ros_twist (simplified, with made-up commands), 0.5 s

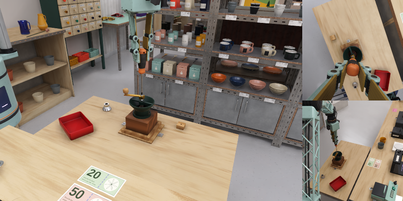R 771 260 1161, 0 0 -100, -46 -89 0, 31. Base. Camera 1169 -457 1417, -38 78 -49, 89 45 2

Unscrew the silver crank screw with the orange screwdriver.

twist: {linear: {x: -0.001, y: -0.004, z: 0.000}, angular: {x: -0.01, y: -0.01, z: 1.54}}
gripper: {position: 0.022}
cmd_vel: {linear: {x: 0.000, y: 0.000}, angular: {z: 0.000}}
